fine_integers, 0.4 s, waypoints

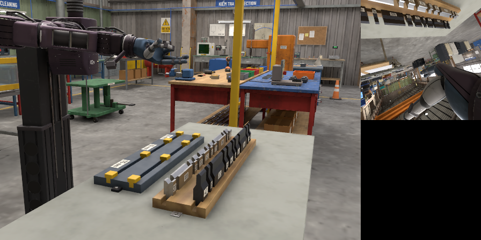R 505 -464 385, 78 -58 23, 61 63 -47, 81, tips 13 -11 103, 20 89 104, 5 90 105, -8 34 56, -18 33 50. Base. Camera 626 -1378 404, -10 97 -22, 99 11 2
50522,-46351,38478,975,14028,-9656,8060,1266,-1061,10322,1987,8891,10431,526,8961,10529,-846,3398,5558,-1791,3259,5023,0,0,0

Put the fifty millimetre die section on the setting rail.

52485,-45390,29771,11594,18828,-4875,8060,1252,-1034,10329,1991,8895,10429,480,8961,10528,-854,3368,5615,-1757,3276,5069,-2,-16,6
